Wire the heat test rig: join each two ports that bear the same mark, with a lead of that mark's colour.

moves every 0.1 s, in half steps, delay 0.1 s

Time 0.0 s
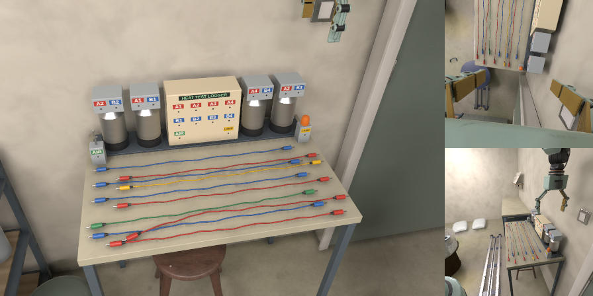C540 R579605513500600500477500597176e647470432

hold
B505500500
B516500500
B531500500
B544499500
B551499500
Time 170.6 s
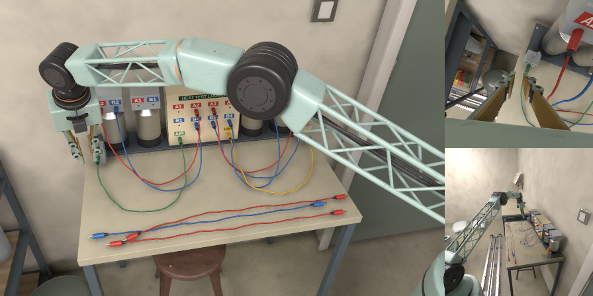C540 R409689461490597521590500545024e528591408

R506490442500460500500
R512494444498460500500
R518498448498462500500
R520500450498462500500
R524500450498462500500
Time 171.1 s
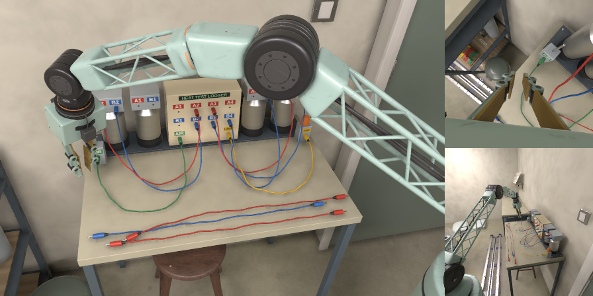C540 R412687446483597517567499574024e534575400

R526504452496462498500
R528506454496462498500
R528506456498460498500
R532506458498460500500
R532510458498462498500
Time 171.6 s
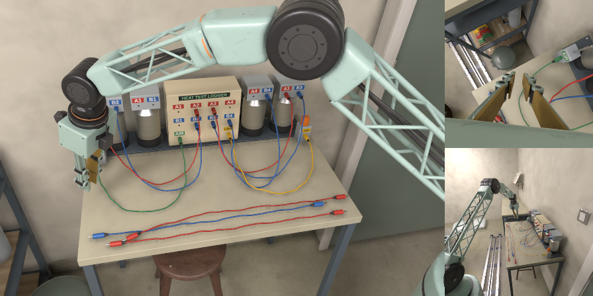C540 R419689433479597509536499593024e541562396

R534510460498462498500
R534510460498462498500
R538510462496462498500
R538512462496462498500
R538512462498462498500
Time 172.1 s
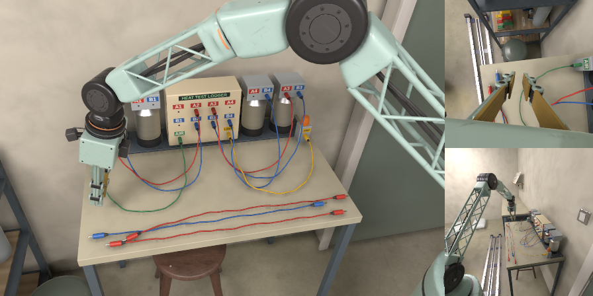C540 R429692421477597500497499600024e549552394

R540512460498460498500
R538514460498460498500
R540514460498462498500
R542512456498462498500
R540512456498464498500
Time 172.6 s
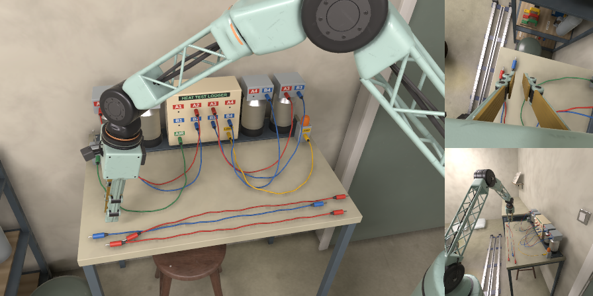C540 R440696410478597492461499592024e553547392

R534510462498468498500
R530510468498474496500
R524510474498484496500
R516506480
R510504490
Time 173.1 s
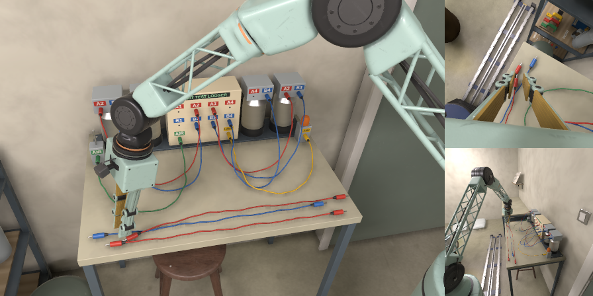C540 R447698403481597488444499583024e555545390

R504502496
hold
hold
hold
R508508506502500498496
